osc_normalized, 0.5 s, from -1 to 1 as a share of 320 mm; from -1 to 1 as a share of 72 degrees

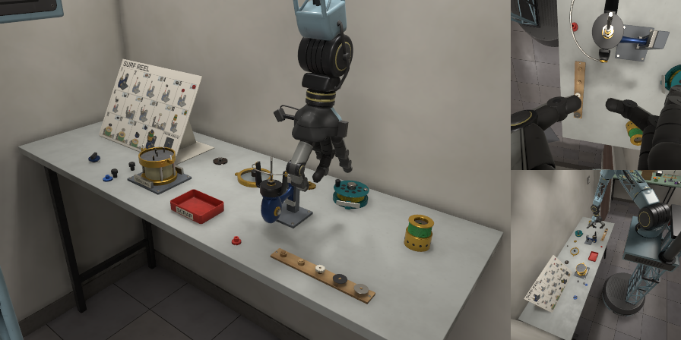R 526 -384 166, -9 0 -100, 99 5 -9, 39, tips 0 -36 160, 30 123 158, 0 26 160, -30 122 160. Base. Camera -221 -830 619, 70 56 -44, 63 -78 0

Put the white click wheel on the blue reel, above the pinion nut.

[-0.120, -0.128, -0.169, 0.001, -0.030, 0.000, 0.66, 0.000, 0.020, 0.001, 0.000, 0.000, 0.000, 0.000, -0.011, -0.002, 0.000, 0.000, 0.000, 0.000, 0.000, 0.000]
